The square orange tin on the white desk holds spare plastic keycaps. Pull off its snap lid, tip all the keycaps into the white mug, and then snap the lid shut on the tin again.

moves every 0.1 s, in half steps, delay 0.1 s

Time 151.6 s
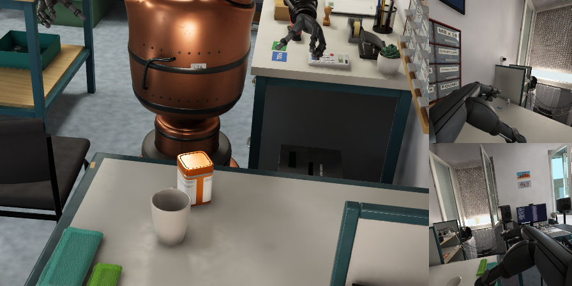C531 R421643622567543439444475421081t513490603i518589604m503590605r489590602e398560693 L555650609450551430429521567080t513510603i518411604m503411605r489410602e570561668

hold
R500504500 L500504500
R500518500e500518500 L500518500e500518498
R500536500e500536500 L500536500e500536500
R500548500e498548498 L500548500e500548498
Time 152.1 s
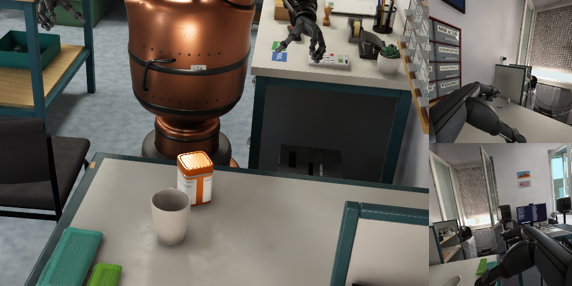C531 R421646622567543439444475421081t513490603i518589604m503590605r489590602e398562693 L555653609450551430429521567080t513510603i518411604m503411605r489410602e570562667

R502550500e497550493 L500550500e501550492
R500544500e498544498 L500544500e501546496
R500538500e502540502 L500538500e500540502
R500528502e507532509 L500528502e498530512
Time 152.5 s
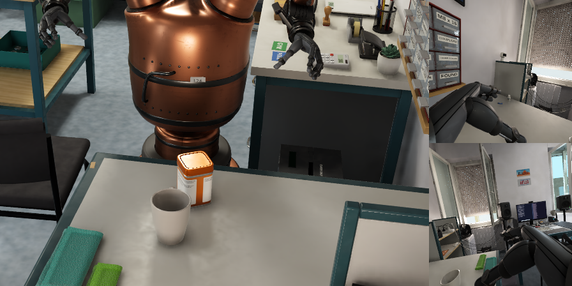C531 R421656621567543439444475421081t513490603i518589604m503590605r489590602e397572692 L555664608450551430429521567080t513510603i518411604m503411605r489410602e570573666

Re507516509 L500512502e498514512
hold
R500500500
hold
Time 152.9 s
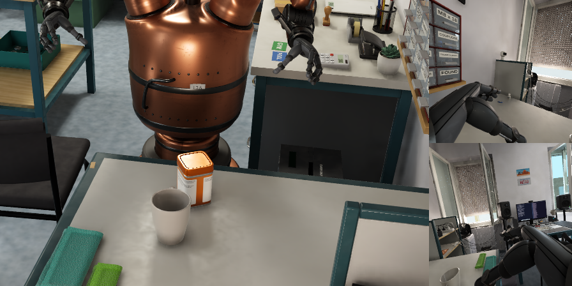C531 R421659622567543439444475421081t513490603i518589604m503590605r489590602e398576694 L555666609450551430429521567080t513510603i518411604m503411605r489410602e570577668

hold
hold
Rt500497499i500504498m500501499
Rt500490495i500511494m500507496r500504498
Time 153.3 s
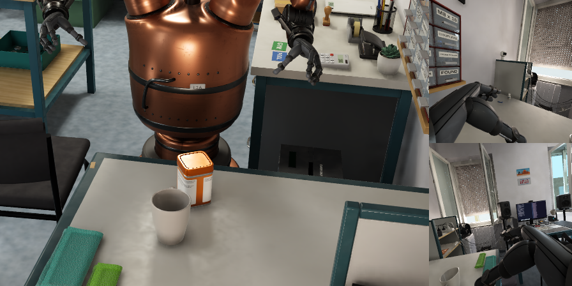C531 R421659622567543439444475421081t513490603i518589604m503590605r489590602e398576693 L555666609450551430429521567080t513510603i518411604m503411605r489410602e570577668

Rt499484491i500516490m500515491r500510494
Rt499483488i500518488m500518489r500517489
Rt498488490i500515489m500514490
Ri500511490m500509493r500509493
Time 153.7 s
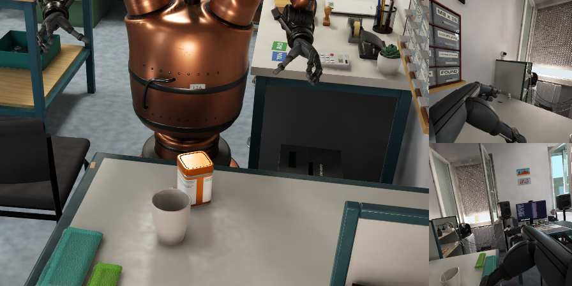C531 R421659622567543439444475421081t512473594i518603597m503605596r489602595e398576693 L555666609450551430429521567080t513510603i518411604m503411605r489410602e570577668

Ri500508492m500504496r500507494
Rt501499498
Rt502499499i500500499
R509502495502496502500r500501499 L498510500
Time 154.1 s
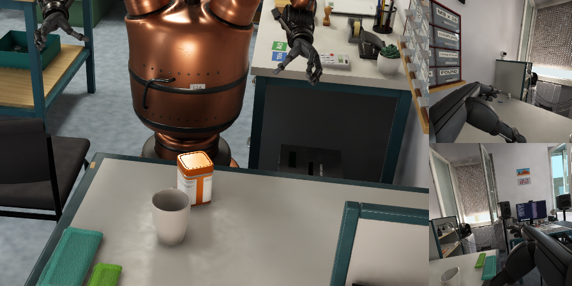C531 R421659622567543439444475421081t511469589i518612589m503611591r489611588e398576693 L555666609450551430429521567080t513510603i518411604m503411605r489410602e570577668

R518508489503492505500t501501502i500493505m500496503r500496503 L494522499500504502500
R534516479505488507500t501508507i500486510m500488509r500488509 L489540496501506504500
R548524470507482509500t500511509i500486510m500488509r500488509 L483558493503508505500
R562530458508474514500t500510507i500491506m500489508r500489508 L477578490503510505500
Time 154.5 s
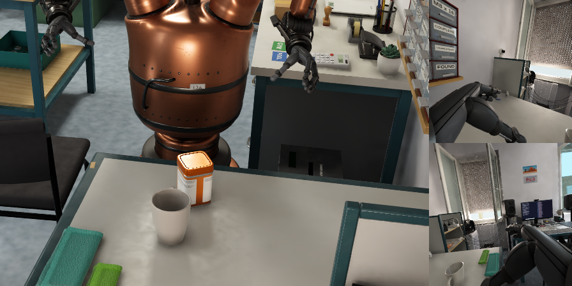C531 R427662619569547445451475416081t513473593i517603596m503604596r489605593e399577691 L553673608447551432430519569080t513510603i518411604m503411605r489410602e571581664

R573536452509470516500t500507504i500495503m500495503r500496503 L473590489503512507500
R580538449511470516500t500504502m500497502r500497502 L471594489503514509500
R582540449511468518500t500504502i500499500m500499500 L466594488503518509500
R582540449511468518500t500507503i500491503m500494502 L456588484504522511500
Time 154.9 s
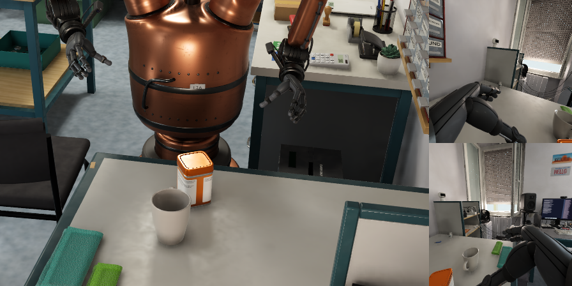C531 R443670609573559466474478406081t513482599i517596600m503597601r489597598e402581680 L547692606437549439437514576080t513510603i518411604m503411605r489410602e573599651

R582540447511468518500t500496498i500500501m500499500 L447578479506526513500e486574465
R582538447511468518500t500501500i500502500m500501500 L439568475508528514500e479562470
R582538447511468518500t500515504i500494502m500496501 L435564475508528514500e476560474
R582540449511468518500t500499499i500501499m500501500 L439564477506522511500
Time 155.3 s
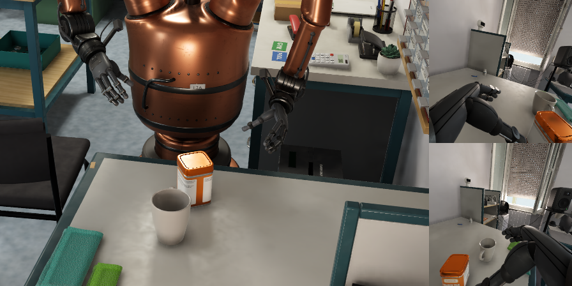C531 R461680598570570489501484401081t513483600i517595601m503595602r489596598e410588668 L534709601422544455452505588080t513510603i518411604m503411605r489410602e571617643

R584540449511468516500t500496499e554544444 L445564480505516509500
R581540451511470516500t500492497 L456558482501510504500
R579544455509472516500 L468552486500504502500
R571550465508478514500 L479540492
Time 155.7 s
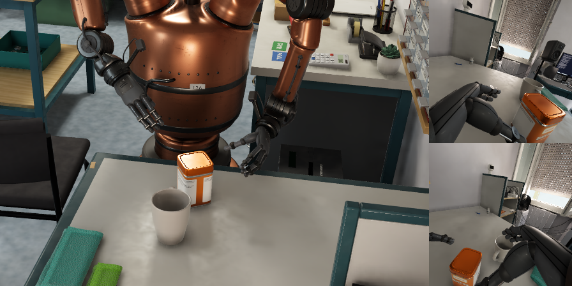C531 R478689588561579512526494404081t513483600i517595601m503595602r489596598e422598656 L523722597415541465462500593080t513510603i518411604m503411605r489410602e566631639

R561554478506482511500 L487526496
R546554490503490507500 L492512499
R533550499502496502500 L496504501
R520540503500498500500
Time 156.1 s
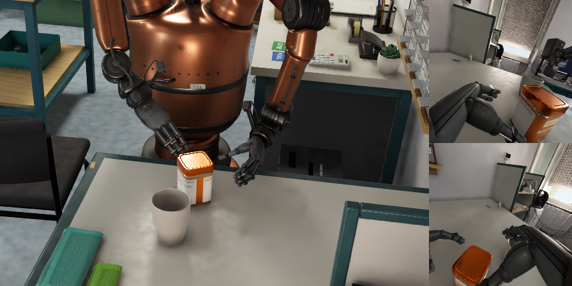C531 R490701585553582521537500407081t513484600i517595601m503596602r489596598e437608647 L520727597415540465462500593080t513510603i518411604m503411605r489410602e564637638

R511526504
R506514503
hold
hold
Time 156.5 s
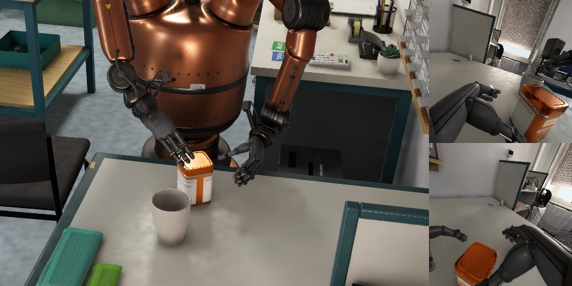C531 R493707585553582522538500407081t513484600i517595601m503596602r489596598e439613646 L520727597416541465462500592080t513510603i518411604m503411605r489410602e563638638

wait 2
R504504503499500504500 L492502497
R509508506497500508500 L485506493
R517514509494500513500 L473510491
R523518510493500519500 L464512488500502500500
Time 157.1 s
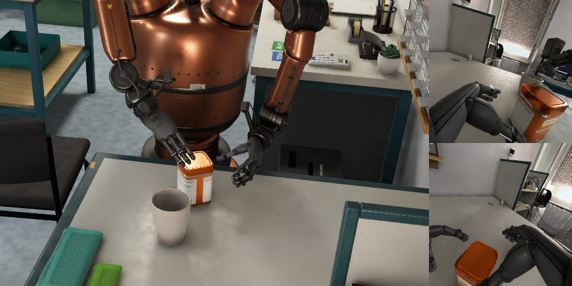C531 R493708586551584521538500407081t513484600i517595601m503596602r489596598e439613646 L519728596416541465462500592080t513510603i518411604m503411605r489410602e563638638

R527524511490498521500 L456514486
R526530513490498521500e496516497 L454518484
R522532514495500519500e509516495 L454518484
R518530513498498514500t500504503i500496503m500496503r500496503e543506495 L460516485
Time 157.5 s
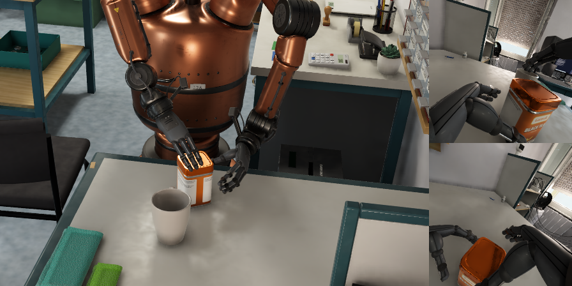C531 R498713588538591515538499408081t513484600i517595601m503596602r489596598e440615645 L510732593415541466463500593080t513510603i518411604m503411605r489410602e557642636

R513526508497498508500e549500498 L467514488
R508520501i500494503m500495502r500495503 L477512492t500496501i500505501m500505500r500505500
R502516500t500507503i500492503m500494502r500494502 L485506493
R500510500t500507502m500494501r500493501 L489504496t500496501i500506501m500505500r500505500
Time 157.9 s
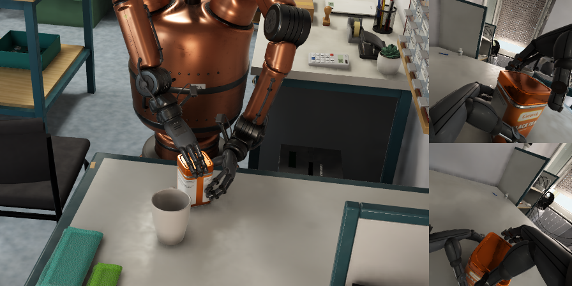C531 R501719589532594513539500408081t512487602i517592603m503592604r489593601e448616645 L503735590415540466463500593080t513510603i518412605m503411605r489411602e552646636

Lt500494500i500505500m500505500r500505500
Rt500499500m500495500r500495500 L498500500t500496500i500500501m500505500r500505500
Rt500497499m500495500r500495500 Lt499500500i500499500m500505500r500505500
Rm500495500r500495500 Lt500502500m500505500r500505500
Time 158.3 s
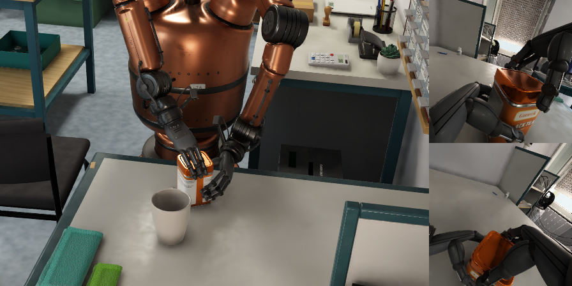C531 R501720589532594513539500408081t513491604i517587605m503586605r490586602e448617644 L501735589415541466463500593073t513503604i518417605m503418605r490418602e551647636

Rm500495500r500495500 Li500499500m500505500r500505500
Rm500495500r500495500 Lm500505500r500505500
Rt500517504i500495501m500498500r500499500 Lm500501500r500505500
Rt501538503i500483503m500493500r500496500 Lt500477503i500510503m500505500r500501500
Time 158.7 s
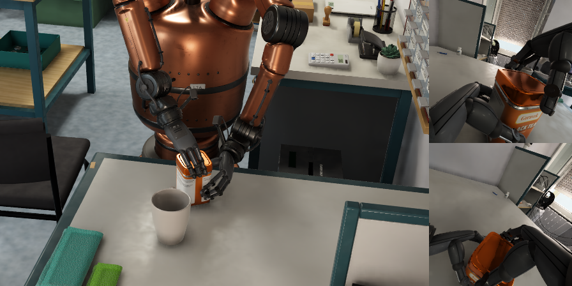C531 R501721589532594513539500408081t513487602i517586605m503581605r489581602e448617644 L501735589415541466463500593078t513509603i518414605m503423605r490423602e551647636

Rt502557496i499472502m500487499r500493501 Lt502456499i499523503m500511499r500501500
Rt503560492i499470501m500482499r501490501 Lt503442490i499533501m500517497r500503500
Ri499469501 Li499530501m500518497r500507500
R502498498 Li500529501r500506500
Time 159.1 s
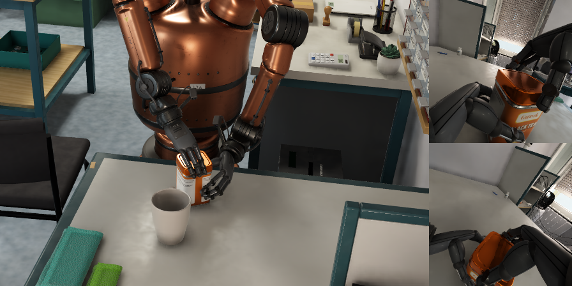C531 R501720589532594513539500408077t513493604i517583606m503582605r489582602e448617644 L501735589415541466463500593071t513504605i517418606m503423605r489423602e551647636

R502494498i500469500m501481498 Li500528501r500502500
R500488498 L498500502t503444490r500499500
R500480498
R500468498 Lm500516498r500502500
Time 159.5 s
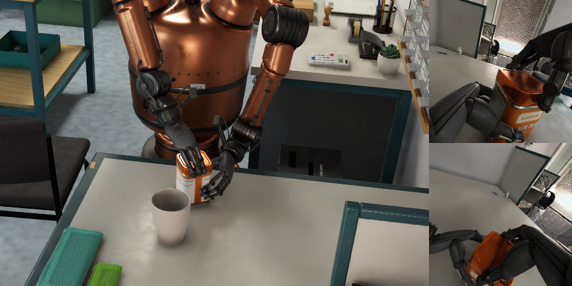C531 R501720590531594514539501408076t513494604i517583606m503582605r489582602e448617645 L501735589415540466463500593070t513505604i517419607m504424605r489424602e552647636

R498460500t502556492
R483466505
R464470510
R443474515
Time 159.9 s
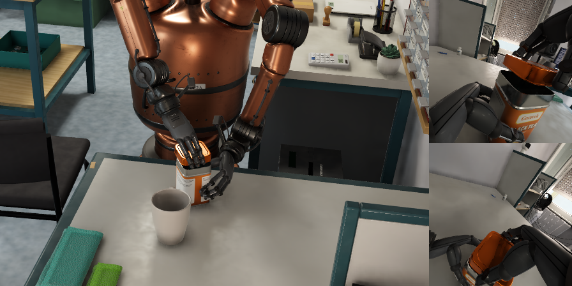C531 R498712590532594513539500408076t514494604i518583606m503582605r489582602e445612646 L501735589415540466463500593070t513505604i517419607m504424606r489424602e551647636

R424482519e445472515 L500498500
R407490525 L500488498501500496500
R398494527t500556492 L501474496497500493500
R405496524 L502454490493500491500e495452493
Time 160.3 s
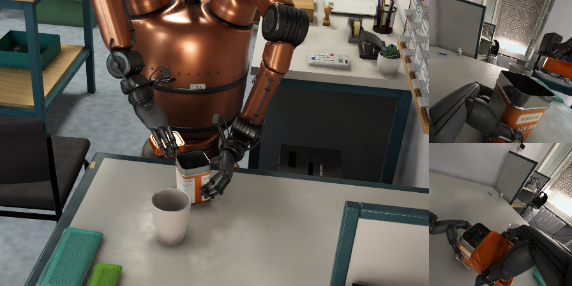C531 R481709594532594513539500408076t514494604i518583606m503582605r489582602e433606649 L501734589416542466463501593070t511504604i517419607m503424606r489424602e551646635

R419496521 L504436487494502487500e493434493
R442496517e478490508 L507422481491502482500e491418494
R464498510500500502500e484494511 L509418471490502478500
R485500506 L511428457488502476500
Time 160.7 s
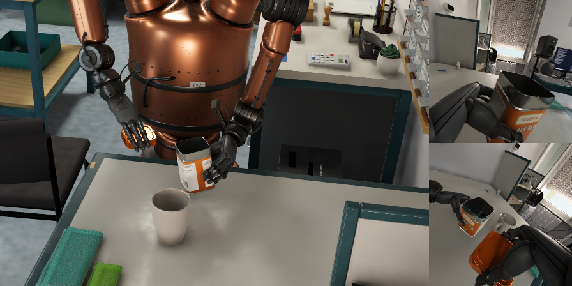C531 R466708598532594513539500408076t513494604i518583606m503582605r489582602e422602653 L503720586421549464465511593070t511504604i517419607m503424606r489424602e550632634

L514438442486502473500
R500498502 L521458426485502471500
Rt499556492 L527474413483502469500
L528484405483502467500t507444490i499526501m500516497
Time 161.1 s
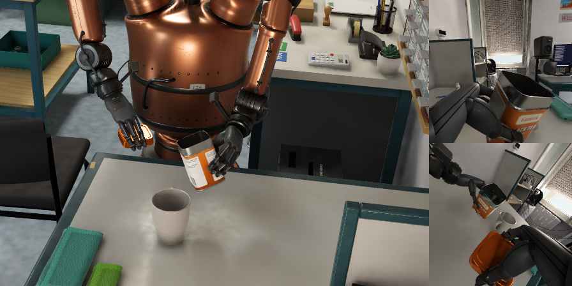C531 R464708598531594513539500408076t513494604i518583606m503582605r489582602e420602654 L507710571432561460470527591070t511504604i518419607m503424606r489424602e547620634

L527486401484502465500
L529486401484502465500
L526486407482502464500
L520488420480502462500r500501501
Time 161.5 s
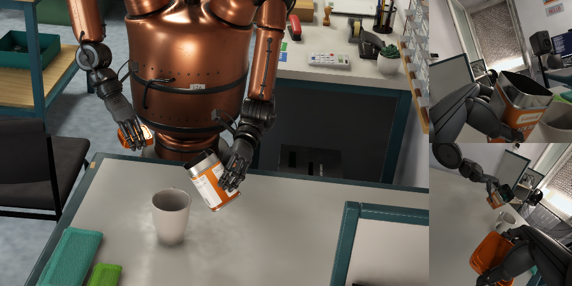C531 R464708598531594513539500408076t512494604i518583606m503583605r490583602e420602654 L513708549448571453482545587070t512505604i517419607m503424606r489424602e542623633

L508490439480502460500e461532493
L494490462478500460500e450518497
L483492483479500458500i500526501r500507500
Rt501555493 L476494500480500460500
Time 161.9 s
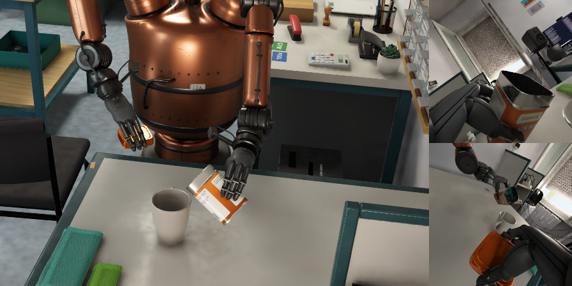C531 R464708598531594513539500408076t512494604i518583606m503583605r490583602e420602654 L515706537469575442499561579070t513505604i517419607m503424606r489424603e534629632

L476494510481500466500
L482496513486498475500r500501500
L488496508493498485500r500499500
L495496505497500491500
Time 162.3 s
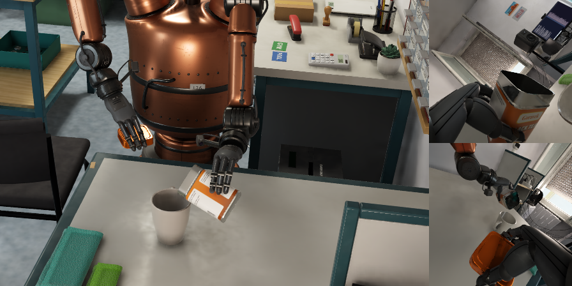C531 R464708598531594513539500408076t512494604i518583606m503582605r490583602e420602654 L511705538487573433514568572070t513505604i517419607m503425605r489425603e525629633

L500496502498500498500t504444490r500504500
Lr501507500
hold
Lt503444490r500501500
L498496502497502495500r500499500
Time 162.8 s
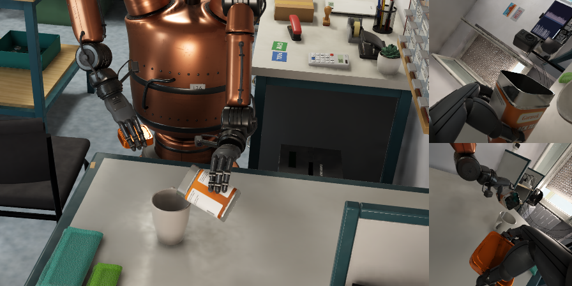C531 R464708598531594513539500408076t512494604i518583606m503582605r490583602e420602654 L511705538488573432515569571070t513505604i517419607m503425605r489425603e523629633

L495494503494502489500
L491492505489502482500r500505500
L489490506486502475500r500508500
L485488507485504471500r500506500
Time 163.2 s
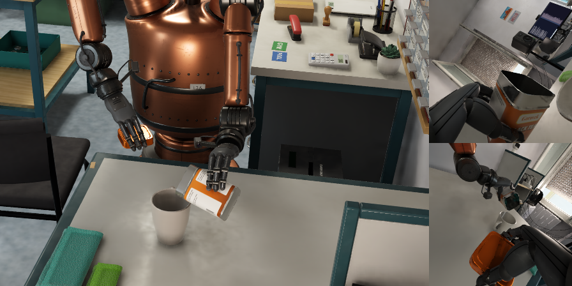C531 R464708598531594513539500408076t512494604i518583606m503582605r490583602e420602654 L510704539493570429521571568070t512505604i517419607m503424605r489424602e521629633

L482486509481502466500r500501500
Rt501554493i499468500 L480486511481502466500
L478488510483500467500
L480488511483500469500r501504500
